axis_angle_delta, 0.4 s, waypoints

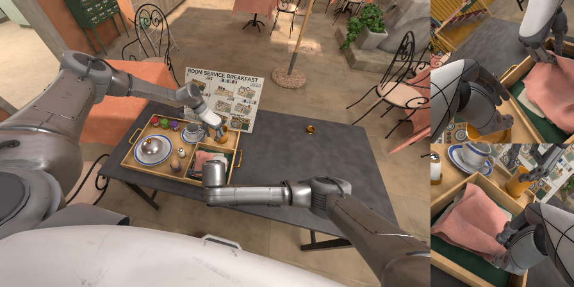R 443 98 877, -7 0 -100, 100 1 -7, 3, tips 16 38 134, 26 58 135, 7 55 136, -11 43 72. L 601 156 941, 0 0 -100, 17 98 0, 24, tips 15 -31 134, 25 -71 135, 7 -71 135, -11 -43 72. Base. Head 14 54. Camera 127 20 1573, 56 14 -82, 25 -97 0

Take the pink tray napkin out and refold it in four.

right position: 0.2 -0.7 2.8; rotation: -0.79 0.38 0.48 0.1; gripper: 0.1; thumb: 0.1 0.9 0.0; index: 0.0 -0.6 -0.1; middle: 0.0 -0.5 0.0; ring: 0.0 0.0 0.0
left position: 0.0 -0.1 0.0; rotation: -0.07 0.58 0.81 0.3; gripper: 2.4; thumb: 0.0 0.1 0.0; index: 0.0 0.0 0.0; middle: -0.1 -0.1 0.0; ring: 0.0 0.0 0.0
base: 0.0 0.0 0.0
